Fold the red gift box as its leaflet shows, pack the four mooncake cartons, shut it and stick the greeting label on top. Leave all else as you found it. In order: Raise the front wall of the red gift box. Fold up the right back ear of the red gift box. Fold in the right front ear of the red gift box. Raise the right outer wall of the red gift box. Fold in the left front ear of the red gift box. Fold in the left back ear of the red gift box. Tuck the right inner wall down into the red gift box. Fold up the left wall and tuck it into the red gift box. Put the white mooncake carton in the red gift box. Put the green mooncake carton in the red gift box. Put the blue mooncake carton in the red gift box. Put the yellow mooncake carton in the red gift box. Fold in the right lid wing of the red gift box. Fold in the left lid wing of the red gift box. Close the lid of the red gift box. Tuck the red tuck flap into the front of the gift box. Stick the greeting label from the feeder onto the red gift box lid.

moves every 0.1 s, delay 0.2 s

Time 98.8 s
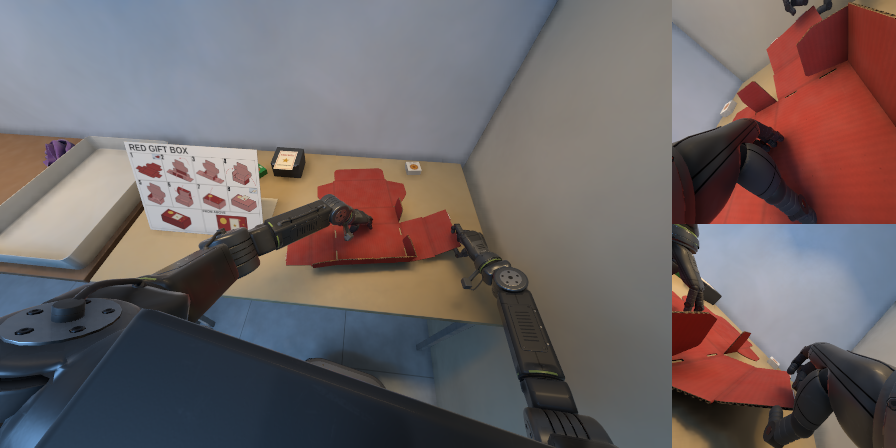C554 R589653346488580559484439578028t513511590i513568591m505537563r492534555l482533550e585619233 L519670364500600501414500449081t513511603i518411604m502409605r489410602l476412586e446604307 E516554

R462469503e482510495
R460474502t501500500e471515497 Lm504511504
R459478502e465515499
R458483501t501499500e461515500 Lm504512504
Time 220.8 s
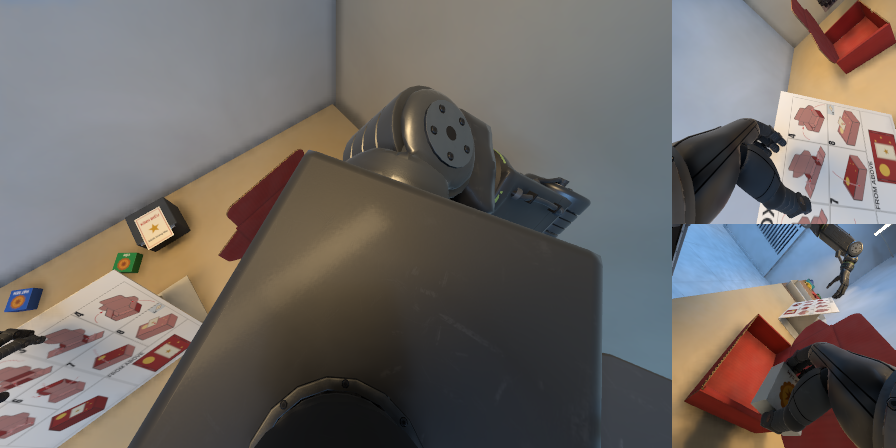C568 R499635320486599507423493437053t513508605i518573605m504573605r490573603l477569592e581586291 L373606231476597504483500401067t513501604i518421605m503421605r489420602l477421590e417578147 E434568

R490551472499489500500
R495551483500493500500
R498549491
R500546497e487517496
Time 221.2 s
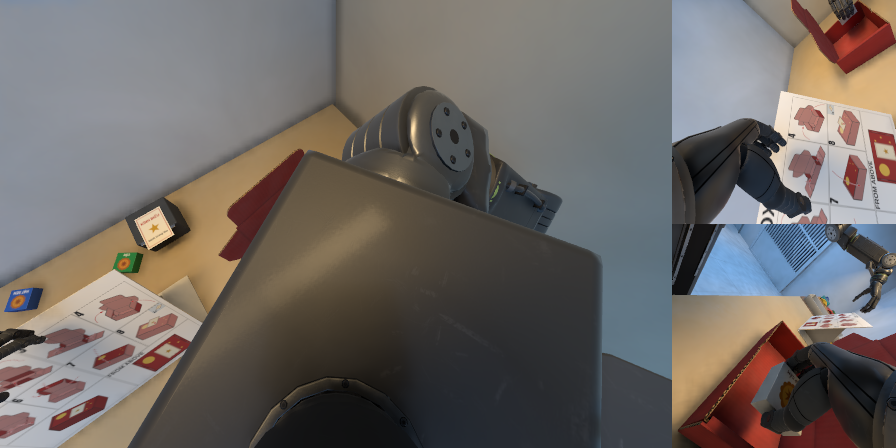C568 R495652309485599504434493425053t513508605i518573605m504573605r490573603l477569592e578592291 L373606232476597504483500401067t513501604i518421605m503421605r489420602l477421590e417578147 E434568

R501541499e487516496
R501533499e489513496
R501524499
R501514500t501522497i499489500m500493499
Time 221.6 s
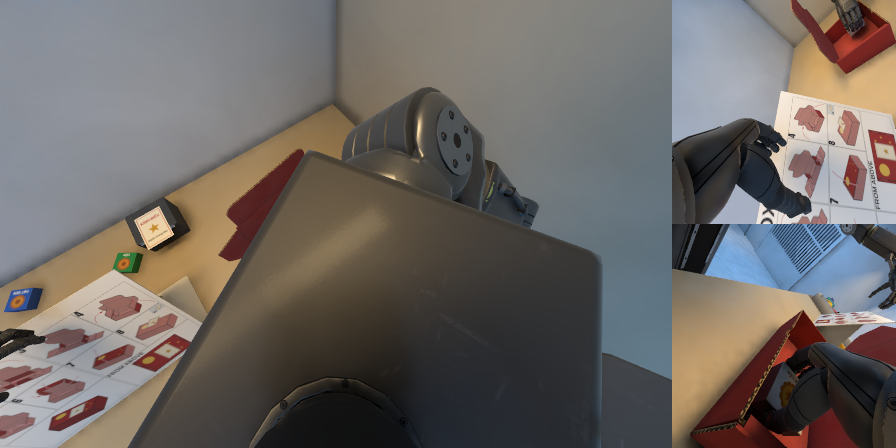C568 R495667307485599504435493424053t513508605i518573605m504573605r490573603l477569592e573597291 L373606231476597504483500401067t513501604i518421605m503421605r489420602l477421590e417578147 E434568

hold
hold
hold
hold
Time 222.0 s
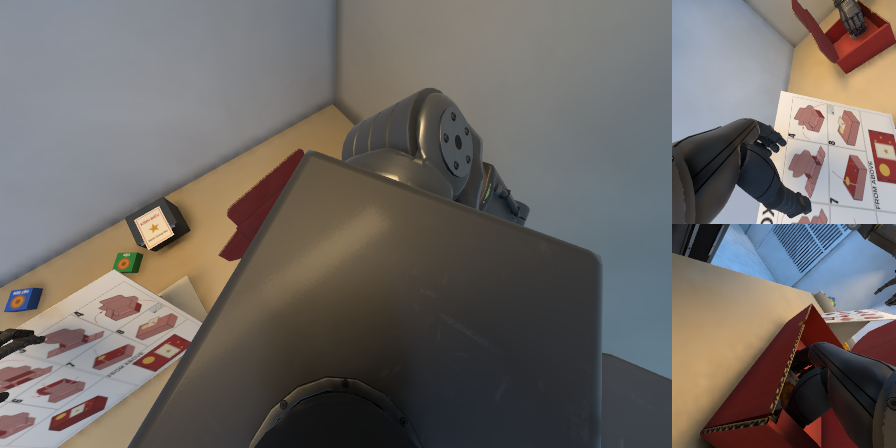C568 R495672307485599504435493424053t513508605i517573605m504573605r490573603l477569592e571600290 L373606232476597504483500401067t513501604i518421605m503421605r489420602l477421590e417578147 E434568

hold
hold
R501501500
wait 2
Rt500516498i500491500m500494499r501498500
Rt500506500i500497500m500498500r500499500
Rt500499500i500501500m500501500r500501500
